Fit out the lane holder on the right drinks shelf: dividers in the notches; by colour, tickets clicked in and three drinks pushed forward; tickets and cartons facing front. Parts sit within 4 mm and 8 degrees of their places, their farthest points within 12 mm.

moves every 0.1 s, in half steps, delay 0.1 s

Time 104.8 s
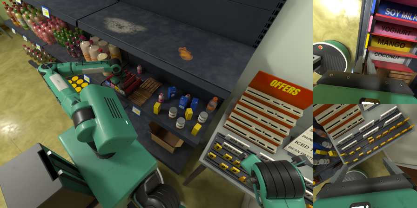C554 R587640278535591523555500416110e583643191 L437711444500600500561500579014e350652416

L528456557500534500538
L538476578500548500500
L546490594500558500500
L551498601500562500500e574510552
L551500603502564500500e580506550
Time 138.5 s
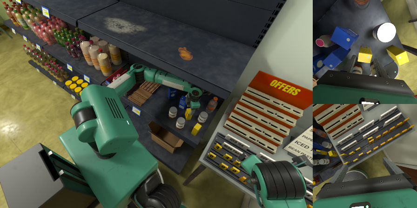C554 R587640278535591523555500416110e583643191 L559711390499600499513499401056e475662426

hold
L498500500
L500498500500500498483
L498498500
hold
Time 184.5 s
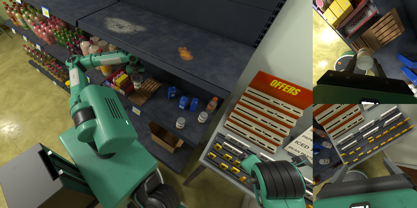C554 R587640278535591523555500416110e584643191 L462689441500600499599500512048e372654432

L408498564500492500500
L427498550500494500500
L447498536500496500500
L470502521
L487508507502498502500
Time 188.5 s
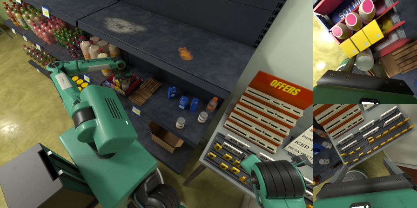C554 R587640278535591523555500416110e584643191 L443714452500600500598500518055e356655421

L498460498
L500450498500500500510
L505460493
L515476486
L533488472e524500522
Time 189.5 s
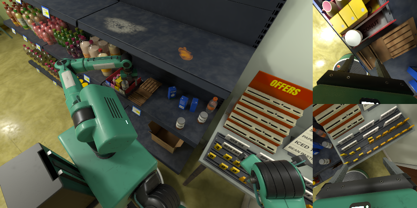C554 R587640278535591522555500416110e583643191 L465703434500600500598500518065e373656433

L598498419
L596498419e617508540
L596498417e622504533
L596498417e629508524
L596498419e630508516
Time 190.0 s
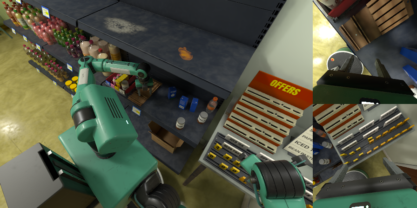C554 R587640278535591523555500416110e583643191 L491703413499600500598501518065e405659443

L598498419
L598498417
L596498419
L596498419
L596498419e625500469
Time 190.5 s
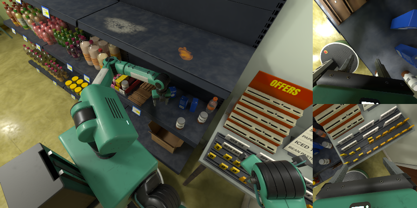C554 R587640278535591523555500416110e584643191 L516703393499600500598501518065e442661441

L592498420e619496461
L588498424e612496454
L576500436e592500456
L559498449e568502463
L535498470e542500475
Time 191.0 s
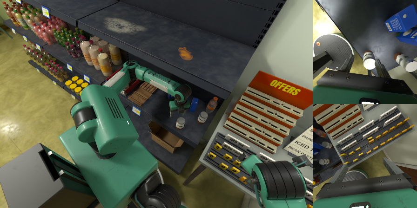C554 R587640278535591523555500416110e583643191 L540703374499600500598501518065e470660430

L518498484e521498488
hold
L500498498
L498498500
hold
hold
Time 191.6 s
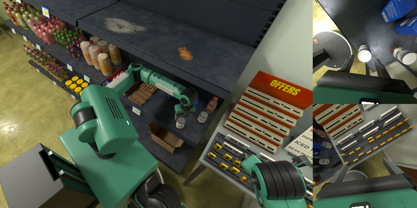C554 R587640278535591523555500416110e584643191 L544703371500600500598500518065e473660428

hold
L496498500
L496498502
L496498502
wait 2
L498508498
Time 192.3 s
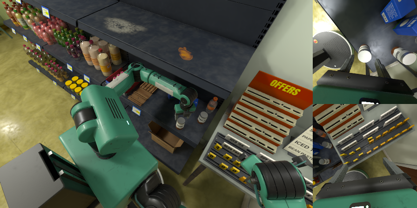C554 R587640278535591523555500416110e584643191 L543703371500600500598500518065e472660428

L498518496
L498536496
L498548498
L498542500
L498524500
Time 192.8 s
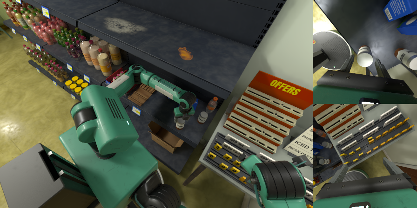C554 R587640278535591523555500416110e584643191 L543713370499600500598501517065e472665428

L498510500
hold
hold
L498498500500500498480
hold
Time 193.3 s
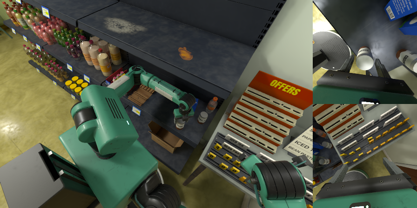C554 R587640278535591523555500416110e584643191 L543714371500600500598500518060e472666428

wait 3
L498498500500500500496
hold
hold
L496490500
L496476500
L496452502
L491432507
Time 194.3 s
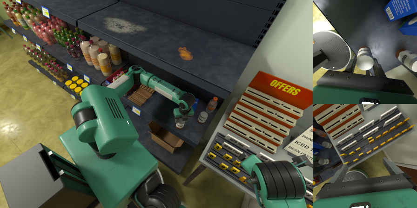C554 R587640278535591523555500416110e584643191 L543709371500600500598500518048e471664428

L476418521
L462412538e464450524
Re500498502 L444418558e436430537
L429430574e412432542
L416452583e398466541
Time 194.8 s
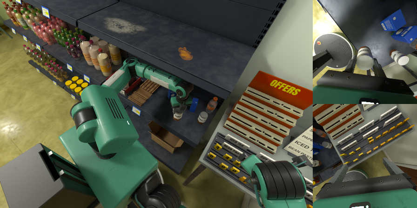C554 R587640278535591523555500416110e584643191 L534690381501600500598499517048e457649436

L413476588e387492538
L411492590498500502500
L411498590
L413498590
L411498590
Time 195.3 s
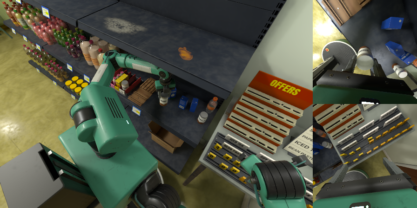C554 R587640278535591523555500416110e583643191 L511686404500600499598500517048e426649444

L411500590
L411500590
L413498590e394502487
L413498590e399498481
L413498590e407502478
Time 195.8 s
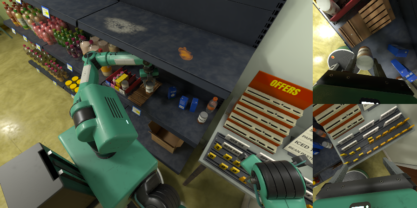C554 R587640278535591523555500416110e583643191 L487686428500600499598500517048e395651441

L415498587e417506475
L415498589e421500472
L415498587
L418498581
L427498574
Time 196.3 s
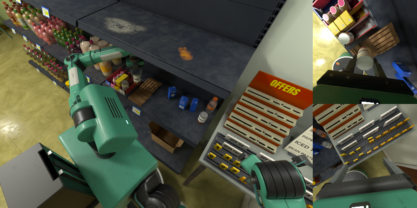C554 R587640278535591523555500416110e583643191 L464686452500600499598500517048e374652433

L442498558
L460500540
L478510522
L491522509
L496538500
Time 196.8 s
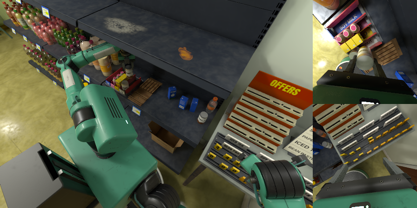C554 R587640278535591523555500416110e583643191 L452689465500600499598500517048e368653430

L498548498
L500540498
L500522498
L500508498
hold
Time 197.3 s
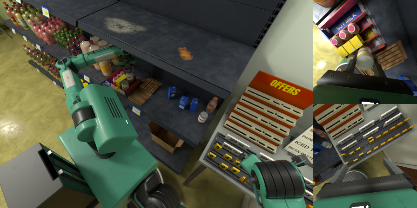C554 R587640278535591523555500416110e583643191 L452698465500600499598500518048e367654429

hold
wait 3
L502496496
hold
hold
hold
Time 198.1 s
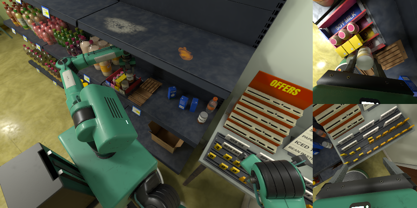C554 R587640278535591523555500416110e583643191 L452698464500600499598500518048e367654430

L498504496
L496512496
L496518496
L495524494
L495534494
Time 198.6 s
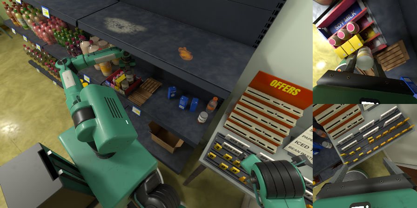C554 R587640278535591523555500416110e583643191 L451702464500600499598500517048e366655429

L495544492
L495546492
L496538496
L498524498
L500512498
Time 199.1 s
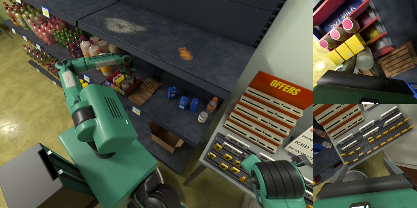C554 R587640278535591523555500416110e583643191 L451713463500600499598500518048e365656428

hold
hold
hold
L498502498500500500510
L498502498500500500507
hold
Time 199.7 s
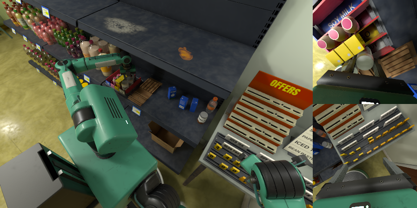C554 R587640278535591523555500416110e583643191 L451714463500600499598500518055e365656428

hold
L500494498
L500484498
L500468498
L498448498
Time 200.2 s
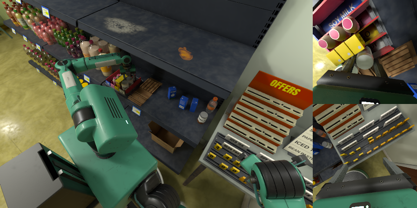C554 R587640278535591523555500416110e584643191 L451711463500600499598500518055e365656428

L502446498
L509458493e509490507
L524476483500504500510e520490514
L545490471500508500500
L566498457500512500500
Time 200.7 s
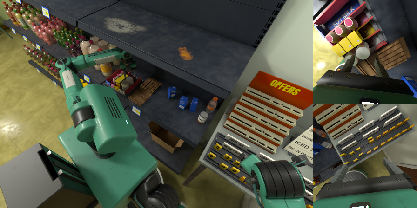C554 R587640278535591523555500416110e584643191 L456702459500600499599500515065e369654430

L585498445500516500500
L598498435500518500500
L603498433500518500500
L605498430500518500500
L605498430500520500500e604504529
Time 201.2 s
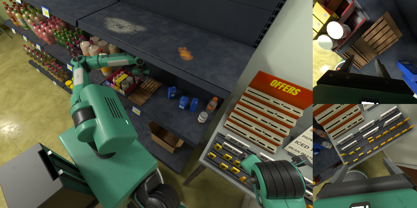C554 R587640278535591523555500416110e584643191 L485702441499600499600501497065e391657440

L605498432500520498500e607500523
L603496433500518498500e612500516
L603498433500518498500e616500510
L605498432500518500500
L605498432500518500500
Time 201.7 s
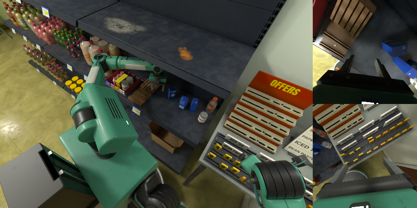C554 R587640278535591523555500416110e584644192 L514702423499600499598501479065e422657444

L603498433500520498500
L603498433500520498500
L603498433500518498500e616496472
L603498431502518498500e615494464
L603498433502520498500e612498456
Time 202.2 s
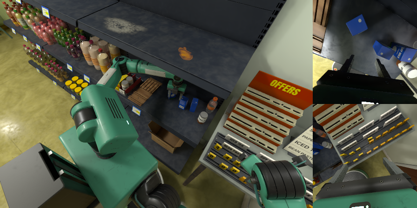C554 R587640278535591523555500416110e583643191 L543702405500600500593500462065e454656438

L603498433500520498500e611498448
L604498435500518498500e610492440
L602498435500518498500
L600496437500518498500
L588496442500516498500
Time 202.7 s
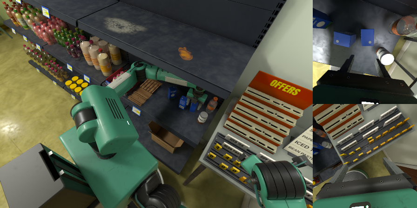C554 R587640278535591523555500416110e584643191 L569702390500600499586500448065e483655421

L572498454500514498500
L551502468500510498500
L528506483
L511506493502502500500
L502502498
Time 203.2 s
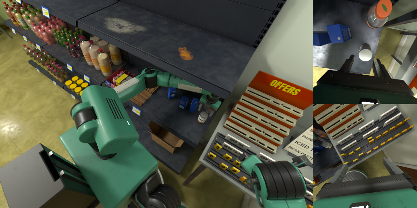C554 R587640278535591523555500416110e584643192 L582703382499600500581500442065e494655410

L500498500500500498500
hold
hold
hold
L496500500
L494500503
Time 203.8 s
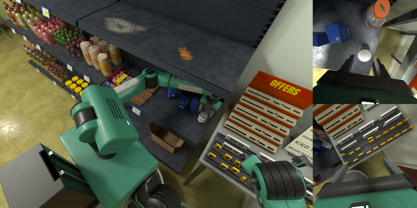C554 R587640278535591523555500416110e584643192 L582703382500600499581499442065e494655410

hold
hold
hold
L498502500
L500510500e504500496
L500526500
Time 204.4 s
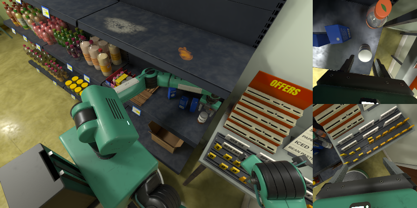C554 R587640278535591523555500416110e584643191 L582705382500600499581499442065e494656410

L498538500
L496546500
L496542500
L498530500
L498516500
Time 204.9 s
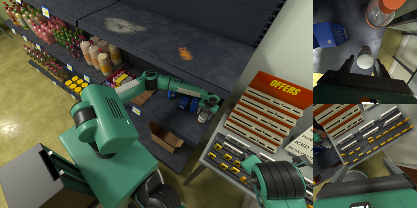C554 R587640278535591523555500416110e584643191 L582715382500600499581499442065e493661410

L498506498
hold
hold
L498496500500500500480
hold
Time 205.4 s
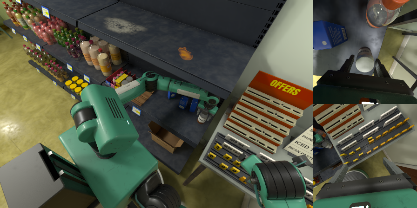C554 R587640278535591523555500416110e584643191 L582716382500600499581499442057e494662410

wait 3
L496498500500500500495
hold
hold
L498498500
L498496500
L498488500
L498474500
L498450498
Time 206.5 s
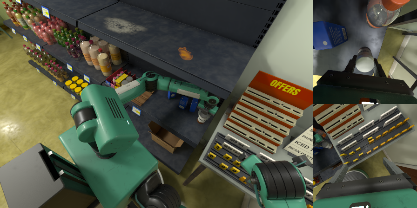C554 R587640278535591523555500416110e584643191 L582715382500600499581500442049e494661410

L498426498e506458497
L496412500e506450497
L490406505e502450500
L478412516e489458511
L461420528e473464527
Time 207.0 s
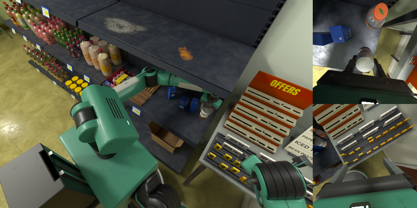C554 R587640278535591523555500416110e584643191 L581695383500600499581500442049e493649412

L438444545e451476547
L420464561
L405486572
L398494577
L394500580
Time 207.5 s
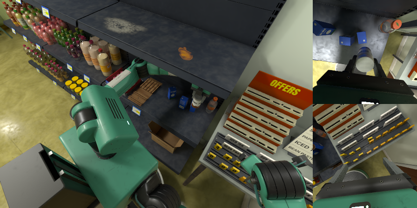C554 R587640278535591523555500416110e584643191 L562684398501600499581499442049e472647428

L394500580e395506557
L394500580e393504550
L394498580e394506541
L394498580e393508533
Re500498500 L394498580e390508528
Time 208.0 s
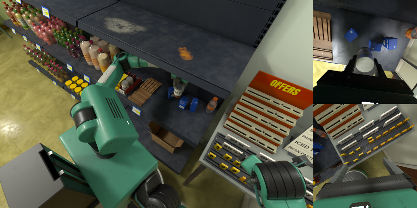C554 R587640278535591523555500416110e584644191 L534684419500600499581499442049e443649441

L396500579e391508520
L396498579e395508513
L396500577e394508505
Re502498504 L396498579e395502497
L396500577e403504494
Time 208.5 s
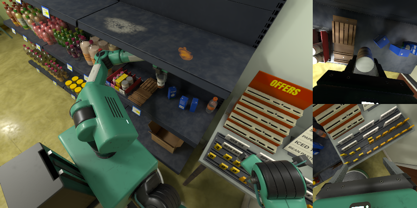C554 R587640278535591522555500416110e584644191 L503685442500600499581499442049e413651444

L396494577
L396498577
L398498579
L398500577
L403498573
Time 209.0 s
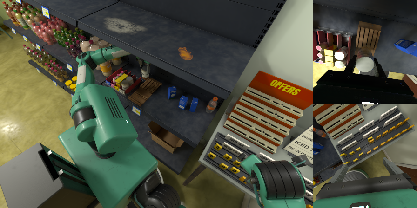C554 R587640278535591523555500416110e583643191 L475685463500600499581499442049e388652439

L418498561
L435504547
L457520531
L478536516e483504496
L490552505e489506495
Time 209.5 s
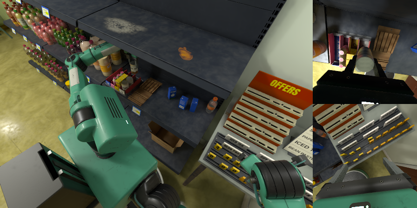C554 R587640278535591523555500416110e583643191 L459689474500600499581499442049e378653435

L498556500e494510497
L500544498e496508498
L500526498
L498510498
hold
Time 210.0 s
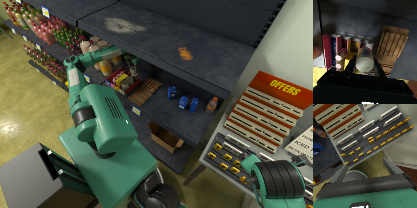C554 R587640278535591523555500416110e583643191 L459700475500600499581499442049e377655434

hold
L500496498
hold
hold
L500496498
L502496496
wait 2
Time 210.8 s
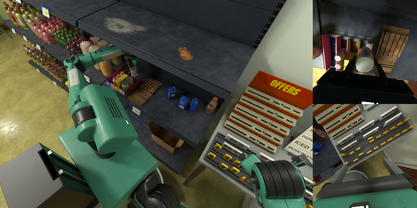C554 R587640278535591523555500416110e583643191 L459700474500600499581500442049e377655435

hold
L498504500
L498510500
L498516500
L500522498
L498534496
